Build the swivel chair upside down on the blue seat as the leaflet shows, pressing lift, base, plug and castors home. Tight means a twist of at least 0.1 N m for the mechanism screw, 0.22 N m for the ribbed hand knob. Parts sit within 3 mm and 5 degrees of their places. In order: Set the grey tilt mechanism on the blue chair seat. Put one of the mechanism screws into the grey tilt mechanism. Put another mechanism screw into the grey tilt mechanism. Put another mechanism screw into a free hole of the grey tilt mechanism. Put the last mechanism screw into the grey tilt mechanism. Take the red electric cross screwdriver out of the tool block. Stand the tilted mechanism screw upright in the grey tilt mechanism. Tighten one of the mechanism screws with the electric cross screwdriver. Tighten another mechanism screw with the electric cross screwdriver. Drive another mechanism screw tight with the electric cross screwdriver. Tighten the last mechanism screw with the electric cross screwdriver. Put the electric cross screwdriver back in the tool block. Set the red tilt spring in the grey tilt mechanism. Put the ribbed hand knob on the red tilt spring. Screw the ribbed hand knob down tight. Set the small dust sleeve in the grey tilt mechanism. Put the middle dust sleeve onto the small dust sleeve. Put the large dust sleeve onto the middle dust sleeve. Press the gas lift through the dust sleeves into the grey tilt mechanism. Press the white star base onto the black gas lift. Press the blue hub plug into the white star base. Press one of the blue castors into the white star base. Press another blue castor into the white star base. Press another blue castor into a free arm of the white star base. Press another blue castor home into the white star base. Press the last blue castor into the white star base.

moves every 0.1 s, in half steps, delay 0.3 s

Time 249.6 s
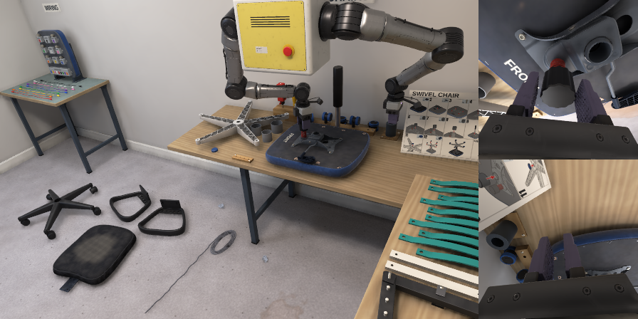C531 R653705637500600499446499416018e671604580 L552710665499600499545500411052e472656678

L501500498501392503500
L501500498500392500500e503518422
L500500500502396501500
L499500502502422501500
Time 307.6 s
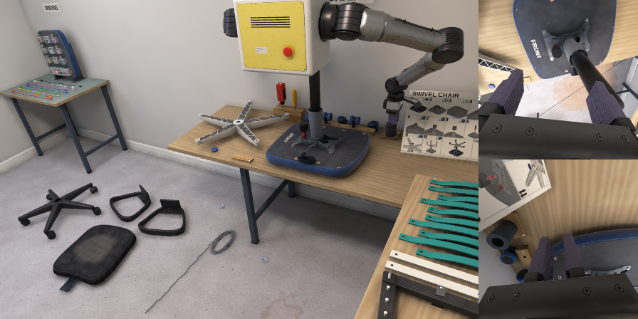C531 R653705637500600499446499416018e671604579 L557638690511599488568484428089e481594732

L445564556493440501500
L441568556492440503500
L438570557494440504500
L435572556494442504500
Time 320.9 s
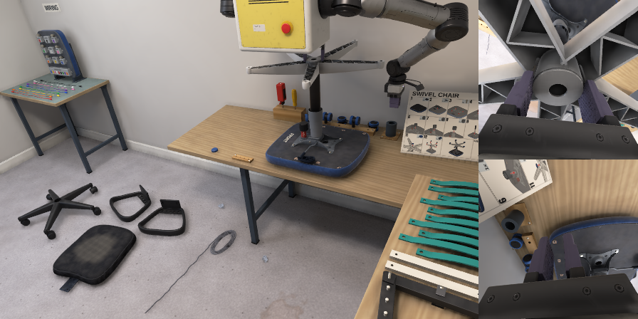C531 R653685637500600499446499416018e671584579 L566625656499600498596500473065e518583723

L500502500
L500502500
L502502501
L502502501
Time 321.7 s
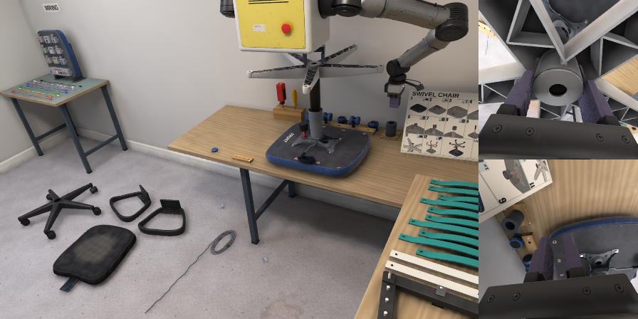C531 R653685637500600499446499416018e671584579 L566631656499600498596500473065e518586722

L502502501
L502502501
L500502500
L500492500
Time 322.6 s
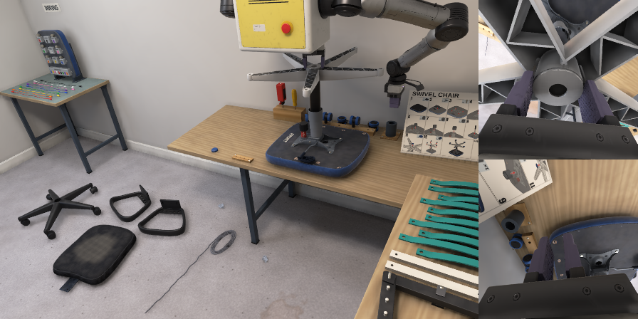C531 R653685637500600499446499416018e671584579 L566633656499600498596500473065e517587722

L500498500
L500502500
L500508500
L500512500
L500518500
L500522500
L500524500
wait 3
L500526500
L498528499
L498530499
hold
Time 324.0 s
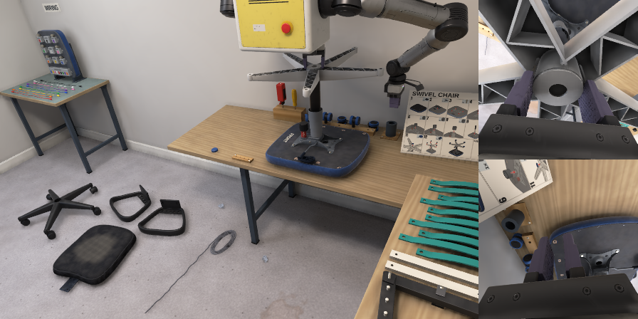C531 R653685637500600499446499416018e671584579 L566633656500600498596500473065e517588722

hold
L498532499
L498534499
L500536500
hold
L501538498
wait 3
L500530500
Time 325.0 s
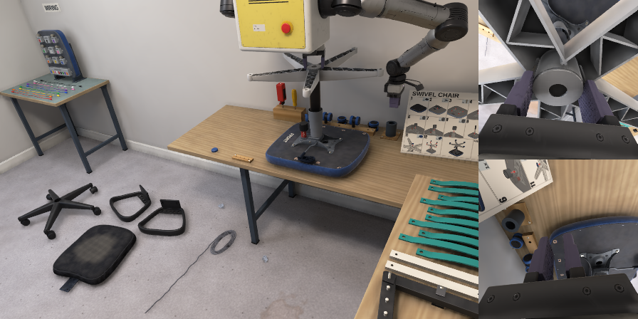C531 R653685638500600499446499416018e671584579 L566634656500600498596500473065e517588722

L500520500
L500512500
L501504498
L501494498
L501488498
L501486498
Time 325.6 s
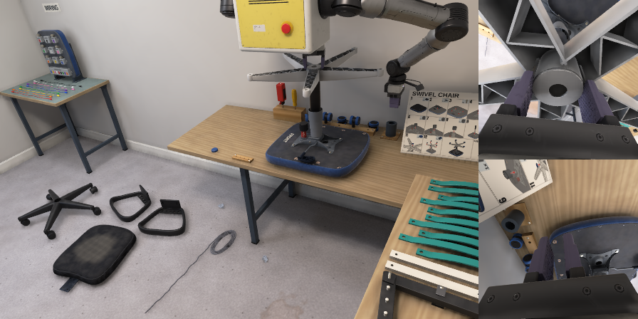C531 R653684637500600499446499416018e671584579 L566634656500600498596500473065e517588722

hold
hold
hold
L500492500500500500500
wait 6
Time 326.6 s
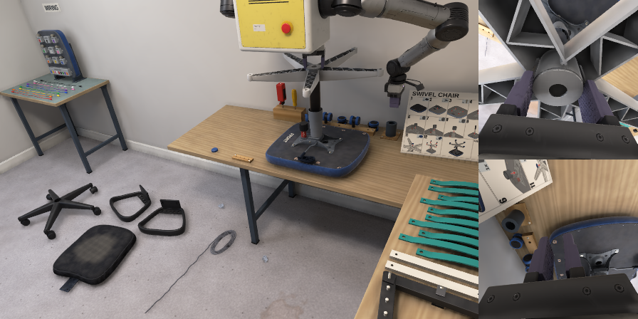C531 R653684637500600499446499416018e671584579 L566634656500600498596500473065e516588722

hold
L500500500500500500512
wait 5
L499496502500500500484
L497474501497500501500
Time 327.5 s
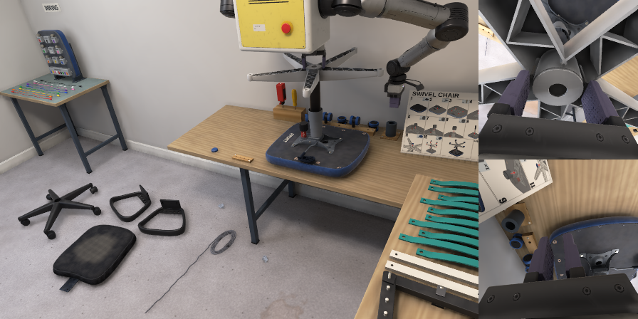C531 R653685637500600499446499416018e671584579 L566633656500600498596500473077e517588722

L493452508493500506500
L473442526477500519500
L451444541461498527500
L439460540451494519500
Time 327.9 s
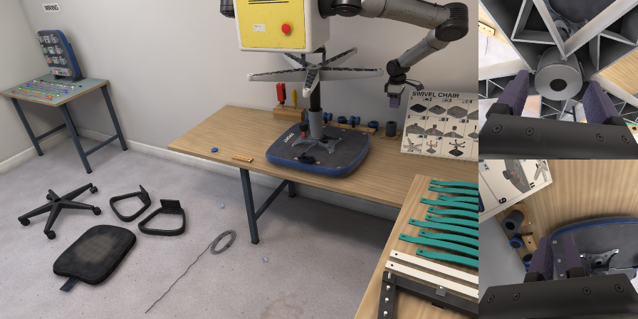C531 R653685637500600499446499416018e671584579 L564626657496600494596502472063e516585723

L432482529446488506500
L425508520445480497500
L422532518450474491500
L420552517458472487500
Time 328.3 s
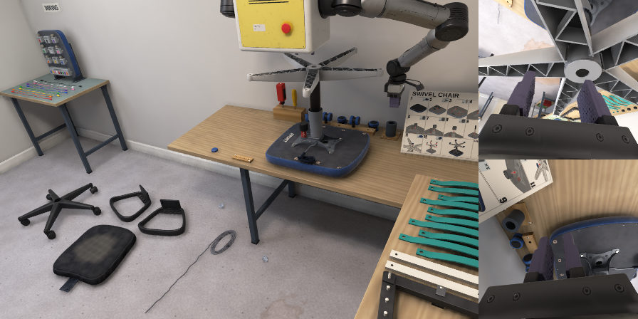C531 R653685637500600499446499416018e671584579 L553619664487592462597504476061e493584729

L422566518467472487500
L426576518477470488500
L428582519487470490500
L430584519494474493500
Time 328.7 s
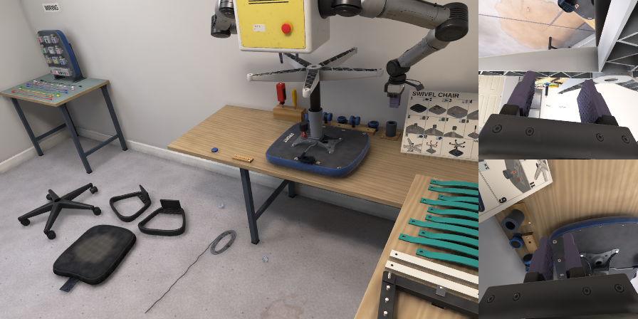C531 R653685637500600499446499416018e671584579 L536629669505574433599490497061e455588722

L432588518500474496500
L433590516504474500500
L433592516510476502500
L434592519514478503500e467488476
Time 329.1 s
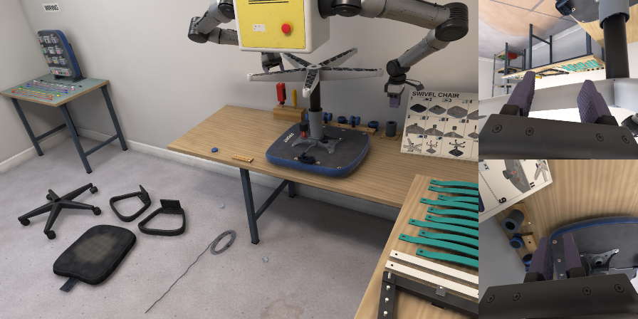C531 R653685637500600499446499416018e671584579 L520648673524569432597485519061e434586711

L435594517516480504500e473492481
L433594516519482507500
L430594513520482510500
L430592513522484511500
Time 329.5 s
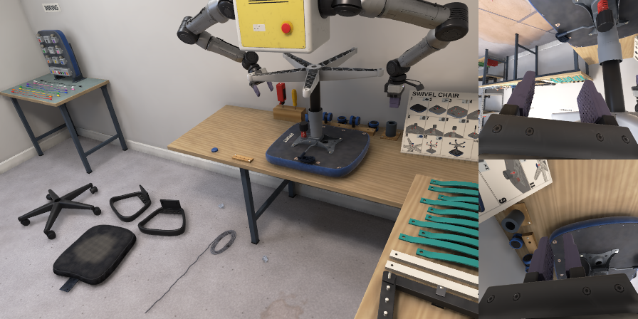C531 R653685637500600499446499416018e671584579 L505669677533575443593484534061e425584705

L431592511523486512500
L429592510525488514500
L425592509526490517500
L422590506526492517500
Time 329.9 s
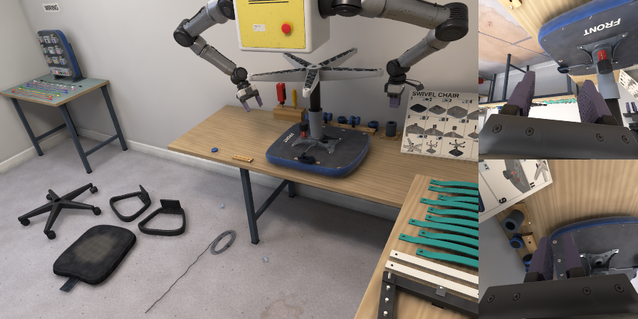C531 R653685637500600499446499416018e671584579 L488692680532587462589486543061e423587701

L421586505525494519500
L417584503524496520500
L413582502523496522500
L409578500523500524500
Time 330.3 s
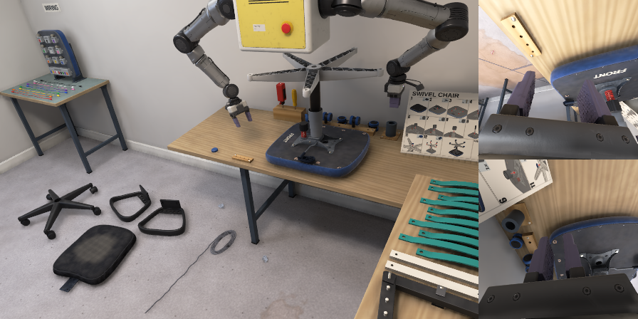C531 R653685637500600499446499416018e671584579 L473709681524595479588488546061e422594695

L412570499520502525500
L427554499515502521500
L449538499509502514500
L474518500
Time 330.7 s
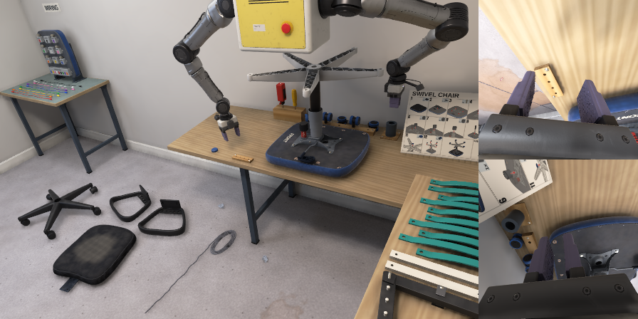C531 R653685637500600499446499416018e671584579 L453727681507600495589496545061e421604684

hold
L501500503502500501500
hold
hold
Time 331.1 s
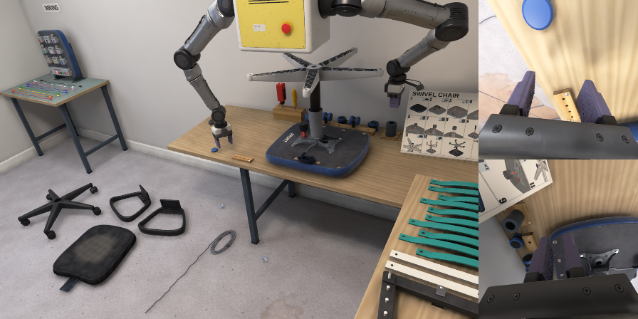C531 R653685637500600499446499416018e671584579 L446732680500600499590500544061e422607680

B500502500
B500511500
B500526500
B500538500
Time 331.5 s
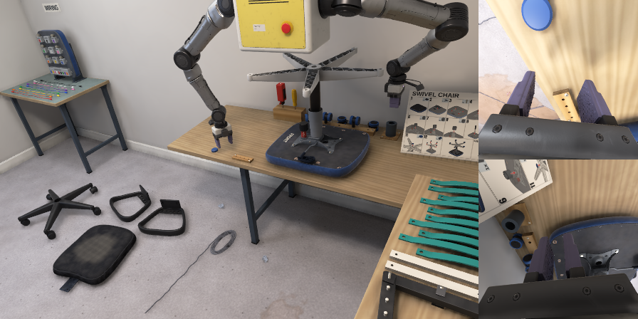C531 R652684637500600499446499416018e671584579 L446732681500600499590500544061e421607680

B500542500
L497498501 B500536500
B500522500
hold
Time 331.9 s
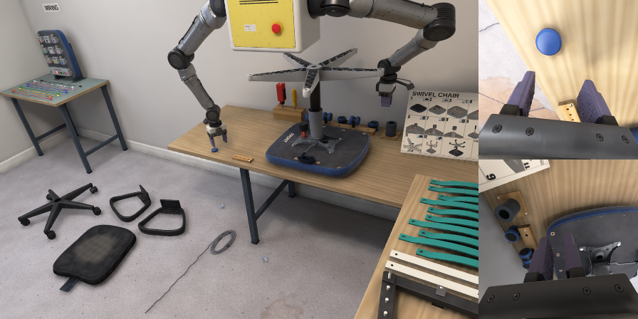C531 R638685647500600500446499416018e659584587 L432731690500600500590500544061e409607688

hold
hold
hold
hold
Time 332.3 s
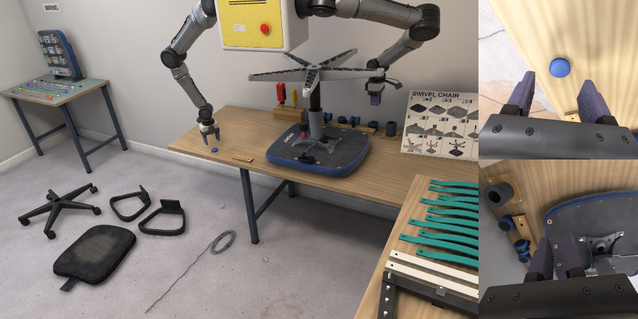C531 R636685648500600499446499416018e654584591 L430732692500600499590500544061e404607691

hold
hold
hold
hold
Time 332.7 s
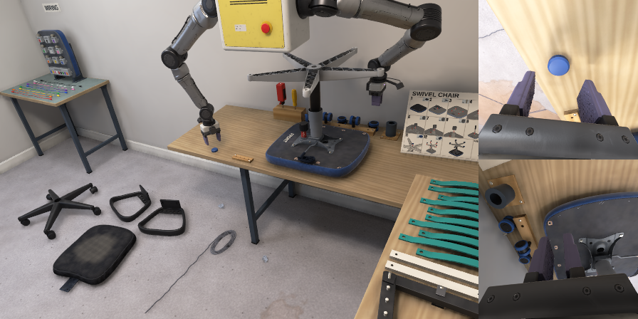C531 R636685648500600499446499416018e655584590 L430732691500600499590500544061e405607691

L499516502500500500487
L499532504
L501540503502500501500
L499544502
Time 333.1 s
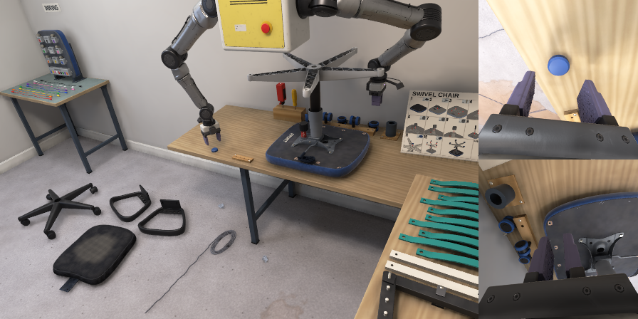C531 R636685648500600499446499416018e654584590 L429733692500600499590500544061e406608691

L500540500
L500532500
L500520500
L498512499
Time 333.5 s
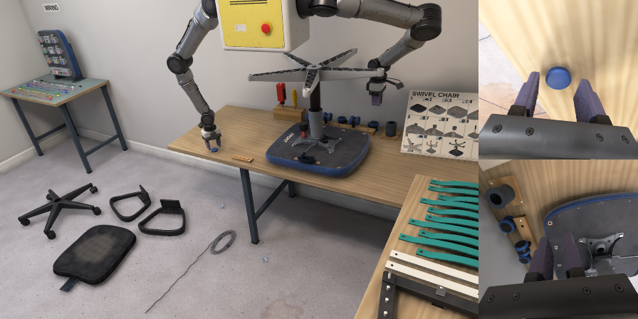C531 R636685648500600499446499416018e654584590 L429742692500600500590500544048e412616688

L500506500
hold
hold
L499500502500500500460
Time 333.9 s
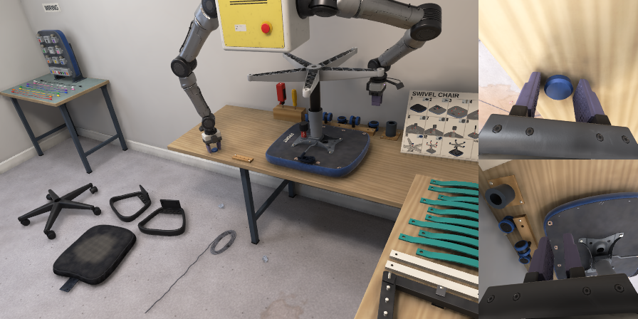C531 R636685648500600499446499416018e654584590 L429745692500600500590500544048e415619688

L499500502500500500460
L500500500500500500460
L501500498500500500460
L500500500500500500490
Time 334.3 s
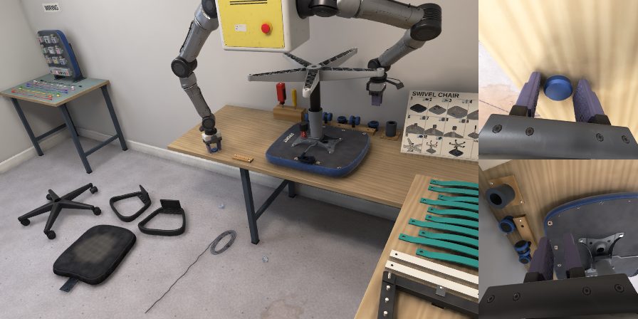C531 R636685648500600499446499416018e654584590 L429745692500600500590500544038e415619688

L500500500500500500490
L500500500500500500490
hold
hold
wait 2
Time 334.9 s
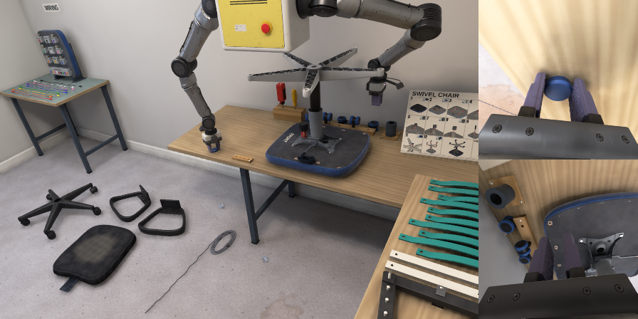C531 R636685648500600499446499416018e654584590 L429745692500600500590500544036e415619688

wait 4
R521506496500508500500 L498482499
R543510489500516500500 L502460501
R562516486500522500500 L517434511499504497500
R575518485500528500500 L536416523498508495500e461434543
R582518483500530500500 L550406531500512496500e469432550
R578518482500528500500 L562404533500512494500
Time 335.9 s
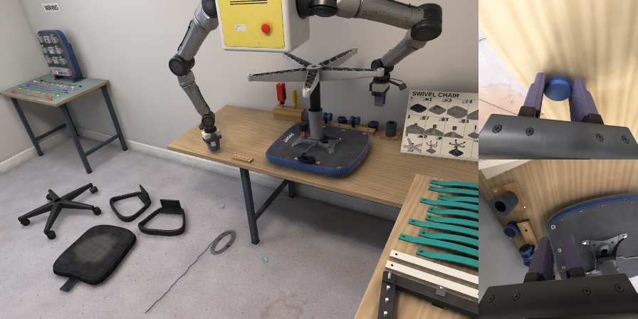C531 R642686647500600499439499420018e654584589 L430739692500600500590500544036e408612690

R562516484501522498500 L567406531500512494500
R543512489501516498500 L568406534500512496500
R523506496500510500500 L572406535500512496500
L572408535500512496500
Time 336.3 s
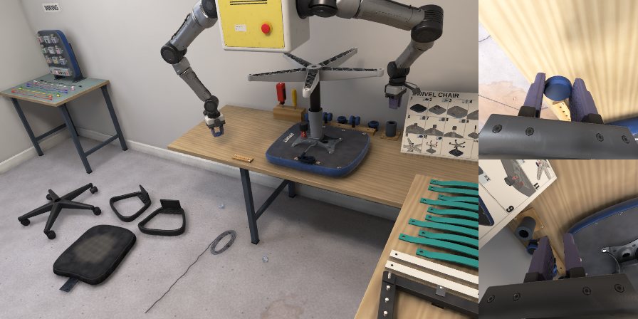C531 R659690643499600499424499435018e654585587 L442719699504600500593496536036e403598699

L573410533500512496500
L573410533501510496500
L574410536502510494500
L573410538500512494500
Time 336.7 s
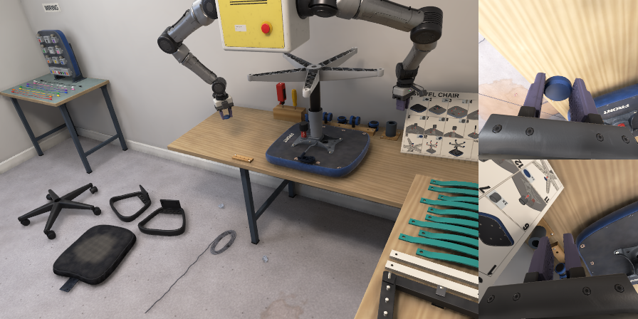C531 R663692642499600499420499440018e654586587 L457698706507600500596493527036e402588706

L573410538499512493500
L573410538500510494500e517480528
L573410538500510494500
L573412538500512496500
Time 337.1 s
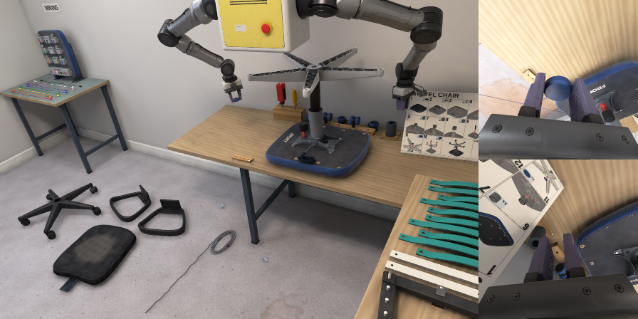C531 R663692642500600499420499440018e654586587 L473678714511599500598489519036e403583711

L574412536500512496500
L572412535500512494500
L573412533500510496500
L573412533501510498500
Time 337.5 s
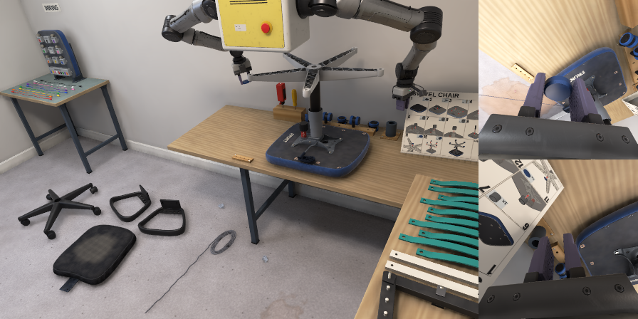C531 R663692642500600499420499440018e654586587 L491655723515599499598485510036e408581717

L575410532501512498500
L576410530501512498500
L575410528502512501500
L573410527503510503500e578494546
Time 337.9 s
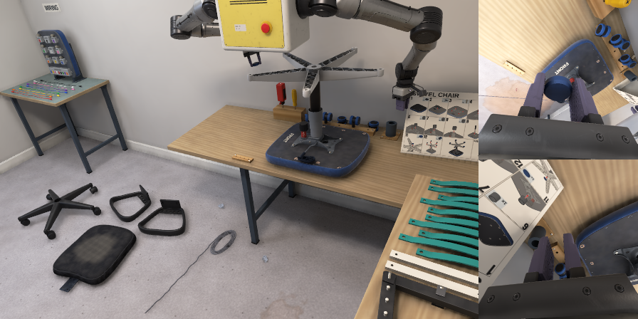C531 R663692642500600499420499440018e654586587 L508636731517598497598483501036e418583725

L572408525503510503500
L570408524502510505500
L569408521501512507500
L567406520503512508500e595460538
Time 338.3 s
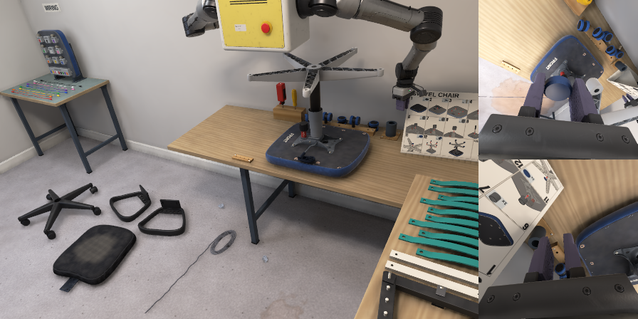C531 R663692642500600499420499440018e654586587 L522618736516599498598484494036e436582734

L568404519503510508500e584426538
L566402518503512510500e581392535
L564400519502512512500e574370525
Re500500500 L557402519503510510500e568380512
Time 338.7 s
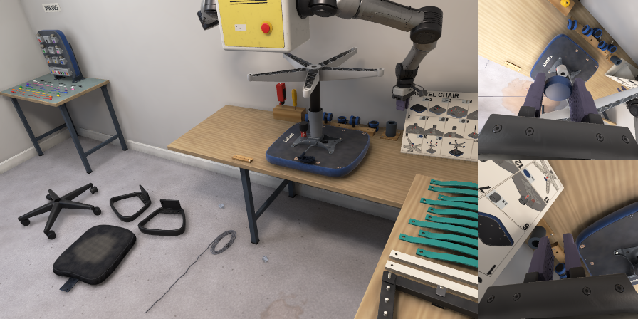C531 R663692642500600499420499440018e654586587 L537597740511599498598489485036e456572743

L546418514503508508500e553404502
L533442509501508507500e538422496
L517470505e517452496
Le507486499
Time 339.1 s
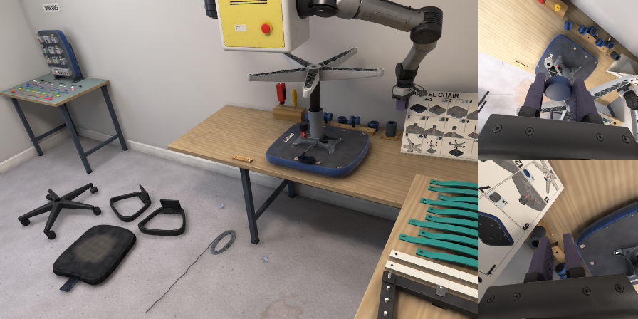C531 R663692642500600499420499440018e654586587 L550576744502600499597498477036e471547746

hold
hold
hold
B500501497
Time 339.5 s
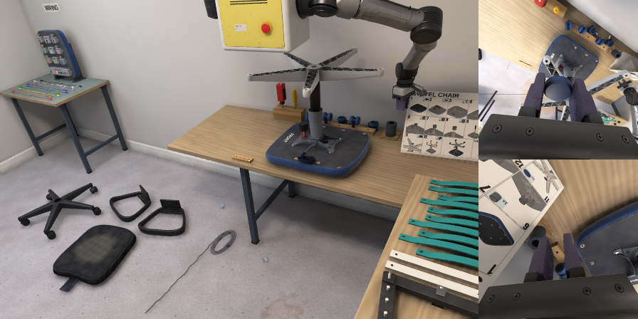C531 R663692642500600499420499440018e654586587 L554570745500600500597500474036e474541746

B500503491
B500506483
B500508477
B500511471
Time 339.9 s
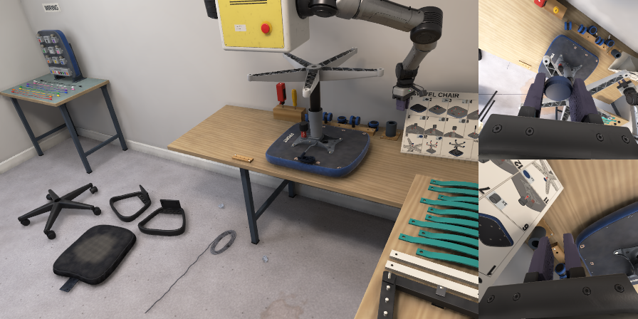C531 R663692640500600499419499441018e653586586 L555570745500600500596500473036e475541746

B499513464
B499516458
B499519453
B497521447
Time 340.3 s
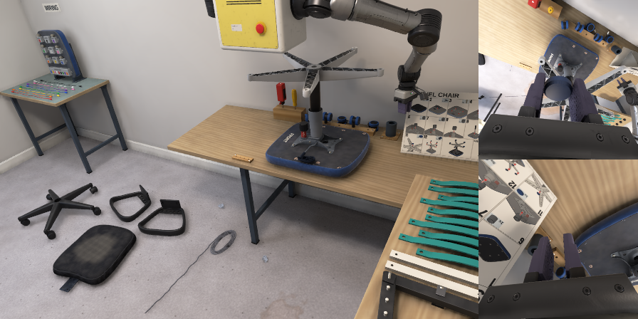C531 R661691630500600499414499448018e646586576 L563570743500600500593500464036e483541752

B496523442
B495526437
B492529433
B490531430
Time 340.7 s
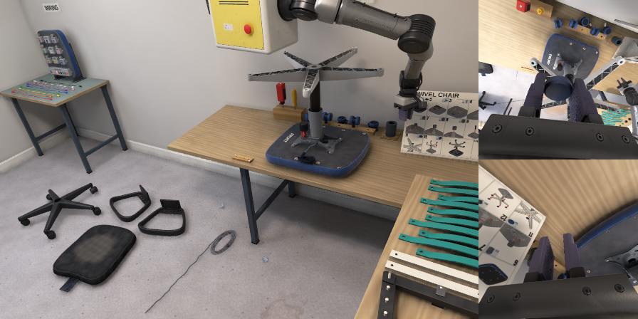C531 R654692610499600499407499462018e631586560 L575570738500600500587500450036e498541759

B488532426
B486533423
B483533420
B480533419
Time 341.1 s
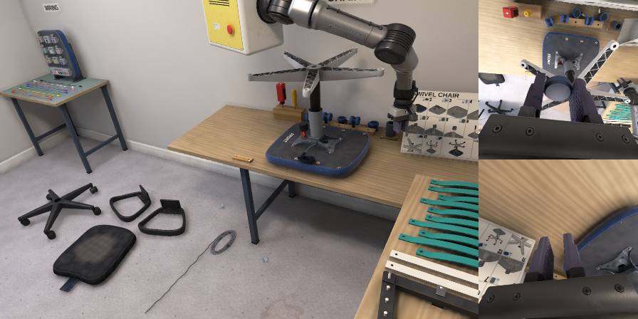C531 R634691582499600500401499486018e603586541 L588570725500600500572500430036e516541764

L498500499 B478533419
B475532418
R499500502 B473530417
B472529417
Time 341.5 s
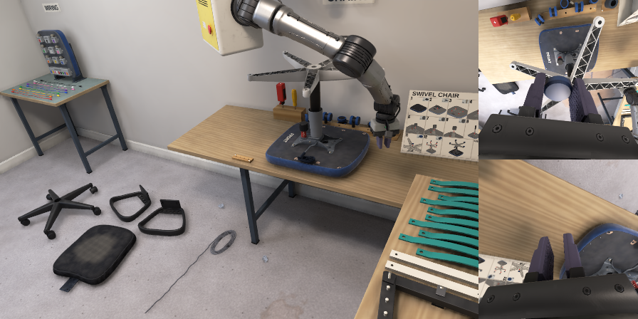C531 R608691559499600500400499508018e564586525 L594570709500600500555500416036e535541763

B470527417
B469523420
B470520422
B470518424
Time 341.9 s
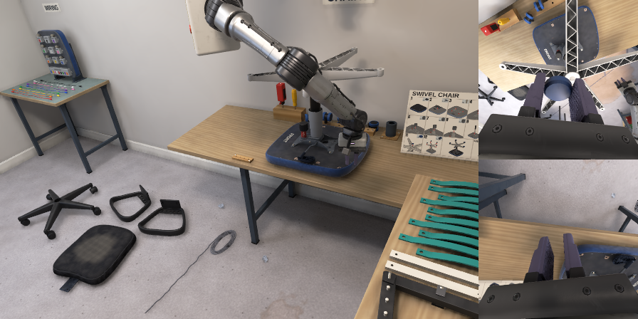C531 R569691538499600500406499533018e518586516 L594570687500600500532500405036e550541753

B471515427
B472512431
B474509435
B476508439
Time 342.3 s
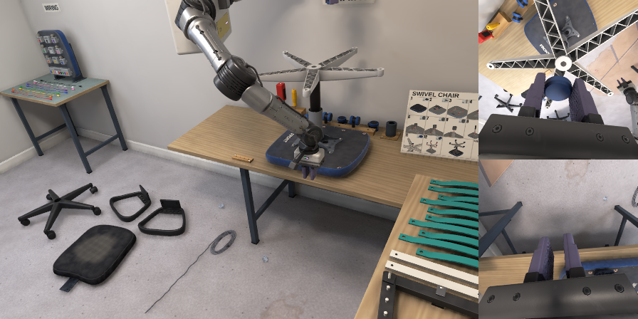C531 R527692525499600500416499554018e472586514 L586570663500600500509500400036e560541738

B478506444
B480504449
B483503455
B486502461
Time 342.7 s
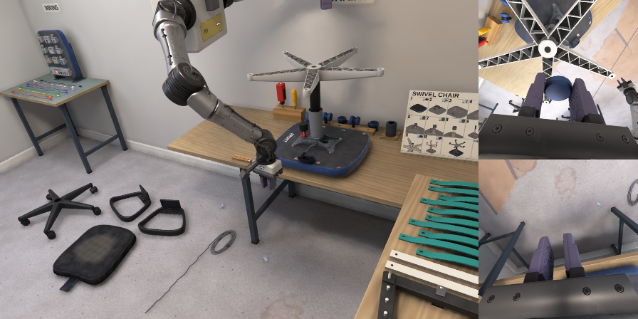C531 R492692518499600500428499569018e436586518 L576570643500600500490500401036e564541722

B488501467
B490500472
B493500479
B495500486
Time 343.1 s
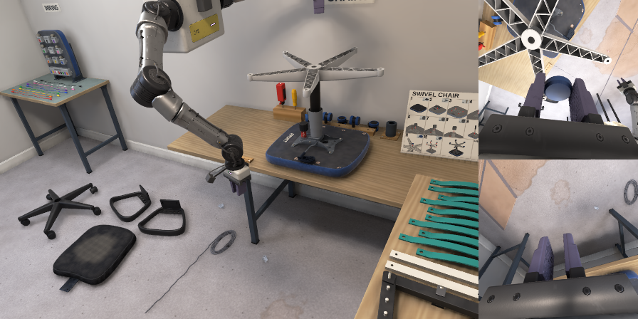C531 R468692516499600500437499578018e412586524 L567570630500600500478500403036e564541709

B497500493
hold
hold
hold
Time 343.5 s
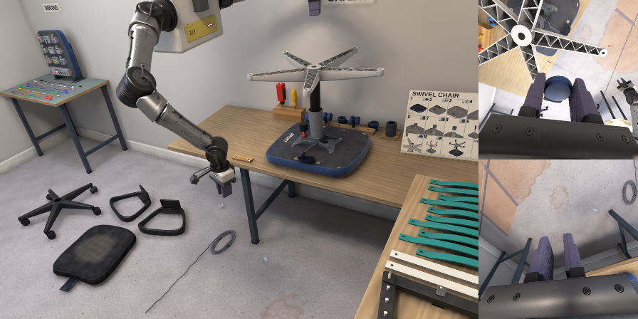C531 R458691516499600500441499581018e404586526 L563570624500600500473500404036e564541704

hold
hold
hold
hold
R500506500e500506500 L500506500e500506500
